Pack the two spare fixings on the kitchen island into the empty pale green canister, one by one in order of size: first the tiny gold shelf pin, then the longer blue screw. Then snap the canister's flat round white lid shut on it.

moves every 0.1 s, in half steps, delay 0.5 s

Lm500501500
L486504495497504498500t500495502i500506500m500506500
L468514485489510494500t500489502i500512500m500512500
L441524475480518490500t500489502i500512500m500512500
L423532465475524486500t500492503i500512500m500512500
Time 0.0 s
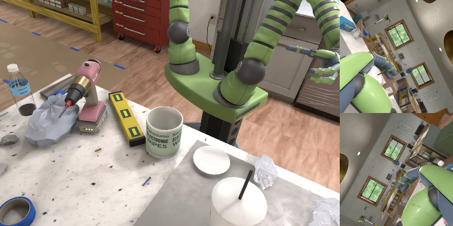C540 R469573492527491404404500473118t515472641i523610644m506610644e510558638 L596584418401490489489498599118t515527641i523390644m506390644e632560537

L409538460471528482500t500490500i500512500m500512500
L404540458469530481500i500512500m500512500
L401540458468532483500t500495498i500512500m500512500
L399540460468532483500t500495500i500512500m500512500
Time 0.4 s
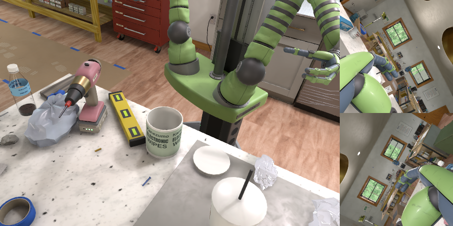C540 R469573493527491404404500473118t515472641i523610644m506610644e511558638 L592586416401492494493503600102t515518643i523401644m506401644e634559532

L398538459468532483500t500493499i500512500m500512500
L398538459468530483500t500490499i500512500m500512500
L398538459468530483500t500493500i500512500m500512500
L398538461468530483500t500491501i500505500m500505500
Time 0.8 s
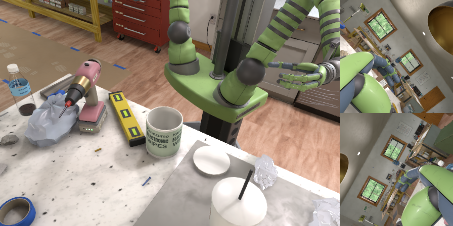C540 R469573492527491404404500473118t515472641i523610644m506610644e511558638 L576593411401503511511519597079t515510646i523416644m506415644e638556512

L398538461469532481500t500488502i500505500m500505500
L397538463469532481500t499488501
L397538463468532483500t500488501
L397538463468530483500t500496500i500504499m500502499
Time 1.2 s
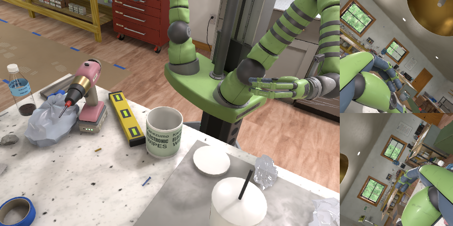C540 R469573492527491404404500473118t515472641i523610644m506610644e511558638 L560601404405516527531535588055t515501645i523431644m506431644e633554490

L399538464468530483500t501487501i499510497m500505498
L399536464468530483500t500499500i500499500m501500500
L399536464468530483500t500491501i500502500m500501500
L397536466468530483500t499503499i501494501m500497501
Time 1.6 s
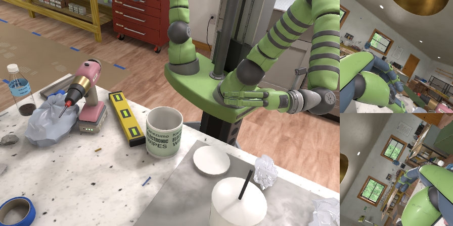C540 R469573492527491404404500473118t515472641i523610644m506610644e511558638 L543608398414532540551545574036t515487646i523436644m506436644e621554471

L396538467466530481500i500497501
L396538467466530481500
L396538470468530483500
R500498503 L398538474468530483500
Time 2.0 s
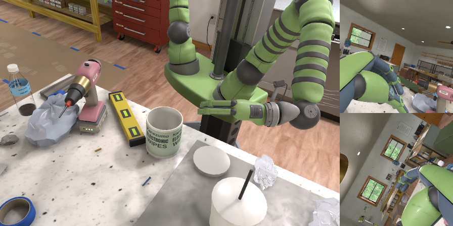C540 R469573492527491404404500473118t515472641i523610644m506610644e511558638 L527615392426548546567551554027t515480647i523439643m506438643e607557457

L399538480468530483500
L400540485468532483500
L402542492468532483500
L404544499468530483500
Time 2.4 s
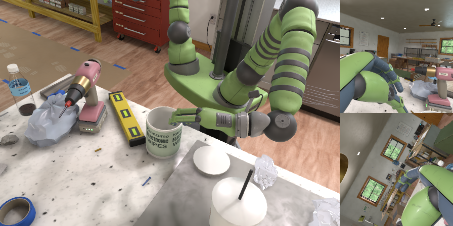C540 R469573492527491404404500473118t515472641i523610644m506610644e511558638 L513622387439563548579551534030t515481647i523436644m506436643e597561448

L405546508466530481500
L407548512466530481500
L408550520466532481500
L410552524468532483500
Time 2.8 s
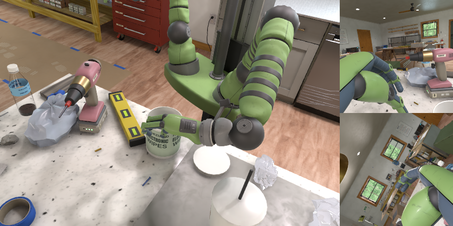C540 R469573492527491404404500473118t515472641i523610644m506610644e511558638 L497630383455577545588546510030t515481647i523436644m506436643e582568439

L411552532468530483500
L412554538468530483500
L414556545468530483500
L417558552468532483500e414534532
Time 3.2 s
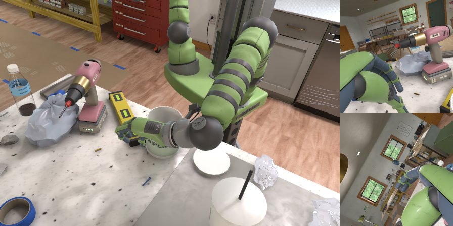C540 R469573492527491404404500473118t515472641i523610644m506610644e511558638 L480640384473590535592534482030t515481647i523436644m506436643e565577435

L419558556468532483500
L420558557468530483500
L428554553471528485500
L440546545474522488500
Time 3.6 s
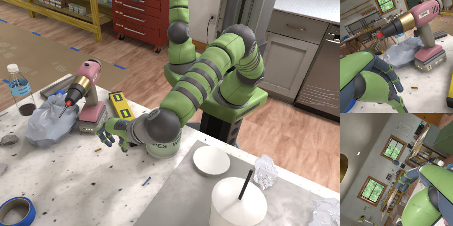C540 R469573492527491404404500473118t515472641i523610644m506610644e511558638 L468648388486596523591522464030t515481647i523436644m506436643e554582436

L458530531482516491500
L478516518
hold
hold
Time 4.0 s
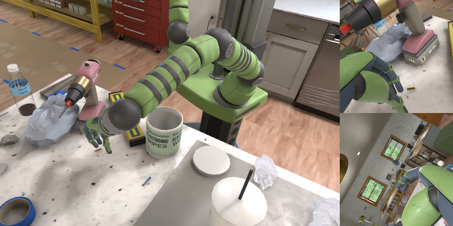C540 R469573492527491404404500473118t515472641i523610644m506610644e511558638 L453660397500600505583502444030t515481647i523436644m506436643e537589443

hold
hold
hold
L504496501
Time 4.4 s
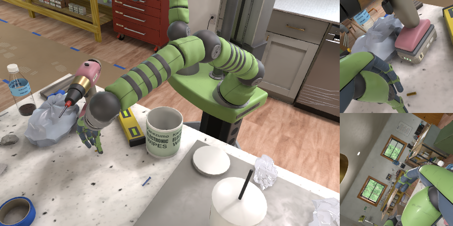C540 R469573492527491404404500473118t515472641i523610644m506610644e511558638 L448664400505600497578494438030t515481647i523436644m506436643e532592446

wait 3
L502498504
L502508514
L499518527
L499534534
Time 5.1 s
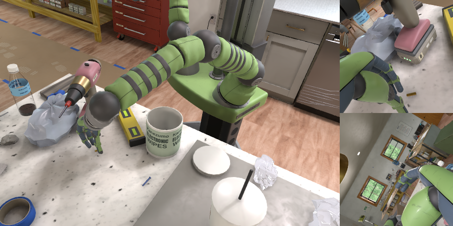C540 R469573492527491404404500473118t515472641i523610644m506610644e511558638 L448664400504600497578494438030t515481647i523436644m506436643e532592446

L499542534
L502544524
L502536514
L504522505
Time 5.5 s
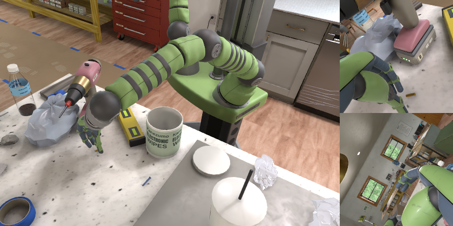C540 R469573492527491404404500473118t515472641i523610644m506610644e511558638 L448664401504600497578494438030t515481647i523436644m506436643e532591446

L502512501
hold
Lt500502500i501498501
Li501497501
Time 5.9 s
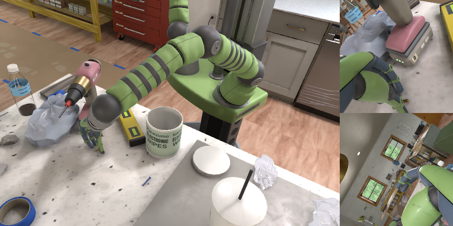C540 R469573492527491404404500473118t515472641i523610644m506610644e511558638 L448672406504600497578495438030t515481647i523437644m506436643e532589448

Li501496501
L506508499t500495500i500503501m500504501
L506506499
Lt500495500m500504500
L507506498t500495500i500504500m500505500
Lt500495500i500505500m500505500
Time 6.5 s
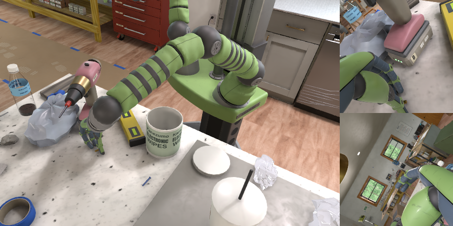C540 R469573492527491404404500473118t515472641i523610644m506610644e511558638 L447672407504600497578495438030t515482647i523438643m506436643e532590448

Lt500495500m500505500
L510494497t500495500i500504500m500505500
L515474497t500495500i500504500m500505500e507486508
L531446496500494500500t500495500i500504500m500505500e522464514
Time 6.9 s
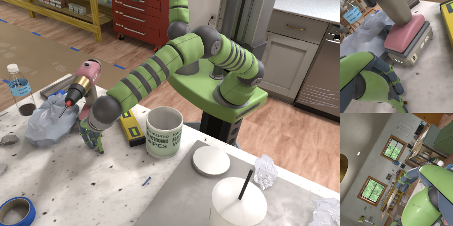C540 R468573492527491404404500473118t515472641i523610644m506610644e511558638 L447672407504600497578495438022t515478647i523440644m506441644e532589448

L552418498498486499500t500496500i500504501m500505500
L572400498498478499500t500496499i500505500m500505500
L585392498498474496500t500496499i500505500m500505500
L591390497500472497500t500496500i500506500
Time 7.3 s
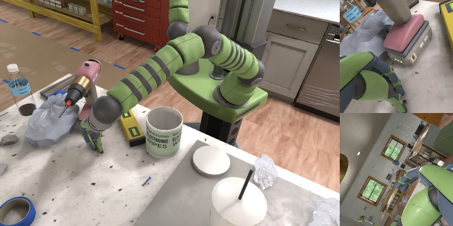C540 R468573492527491404404500473118t515472641i523610644m506610644e511558638 L448671406504600497578495438011t515472646i523446644m506448644e533589448

L592388496498472496500t500499500i500502500m500501500
L595390498498472496500t500495500i499502499m500502499
L600394502499472494500t501491499i499504497m500503498e588432543
L607406509499470494500t501489499i499505497m500504498e596434546
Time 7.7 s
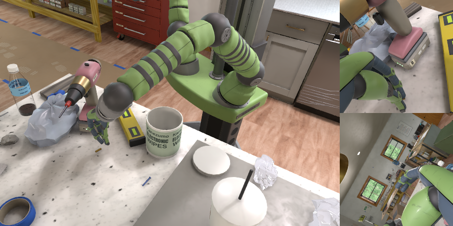C540 R469573492527491404404500473118t515472641i523610644m506610644e511558638 L456659406505600497583494445001t515468646i523451644m506453644e539581451

L616424520499468494500t500497499i500501499m500501499e612438549
L622446529498468496500t500497500i499501500e626444547
L622470539500470497500i499502500e635454542
L608490541500474497500
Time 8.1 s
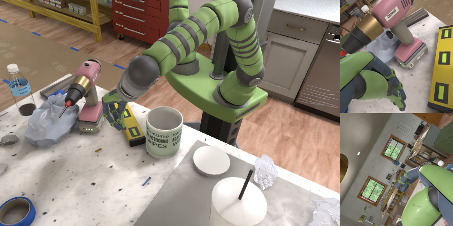C540 R469573492527491404404500473118t515472641i523610644m506610644e511558638 L472641405507600496591492459000t515465646i523454644m506455644e553567457

L587504538500480497500
L562508528500486497500
L535506517
hold
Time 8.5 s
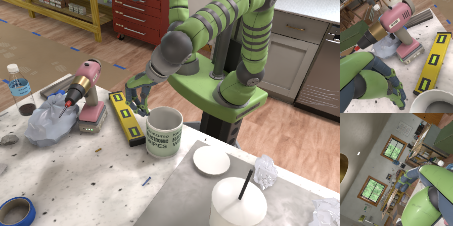C540 R469573492527491404404500473118t515472641i523610644m506610644e510558638 L491629408510599497597489476000t515464646i523454644m506455644e571556465

hold
hold
L484498485500506500500
L466498469500510500500t500501500i500498499m500498500
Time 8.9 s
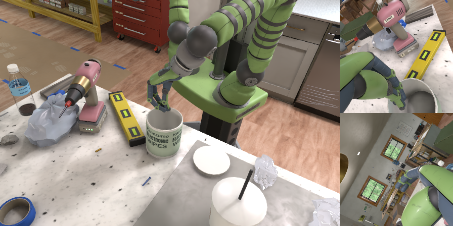C540 R469573492527491404404500473118t515472641i523610644m506610644e510558638 L505629414512599498599488488000t515465646i523454644m506455644e593551469

L441502446500518500500t500508501i501491500m500490500
L425506434502524501500t500513501i501487500m500490500
L407518430502530501500t500512500i500488500m500488500
L398530436500532503500t500507500
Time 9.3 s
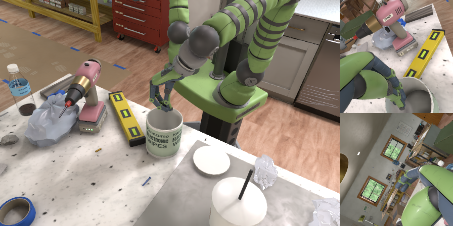C540 R469573492527491404404500473118t515472641i523610644m506610644e510558638 L505629414512599499598488487000t515465646i523454644m506455644e592551469

L392548449500534503500e369572444
L392562467500534503500
L395574485500534503500
L399582500500532503500
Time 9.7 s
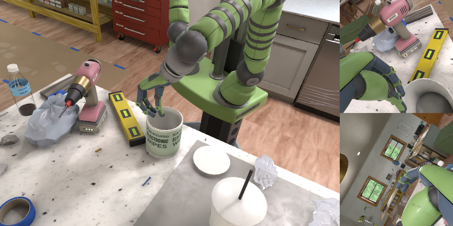C540 R469573492527491404404500473118t515472641i523610644m506610644e511558638 L496630406512599498597488478014t515474647i524444644m506446644e579554467

L404588509500530503500
L405590515500530503500
L411588514499528502500
L418580515499526502500
